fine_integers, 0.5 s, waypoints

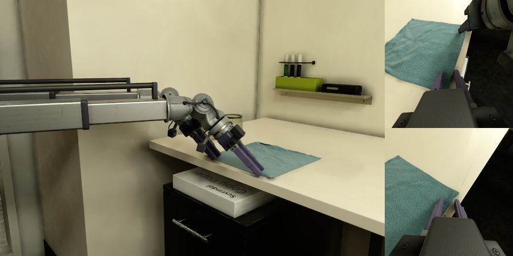R 847 -599 755, 37 -59 -71, -85 -52 -1, 28. L 853 -419 756, 26 -65 -71, -93 -37 0, 27. Camera 149 -1140 1068, 63 74 -22, 76 -65 0
84696,-59875,75541,22788,-12776,9401,2760,85287,-41892,75569,21238,-14433,8719,2726

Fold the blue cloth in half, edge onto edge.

84671,-59945,75378,22781,-12713,9324,2140,85344,-41938,75512,21246,-14434,8708,2128
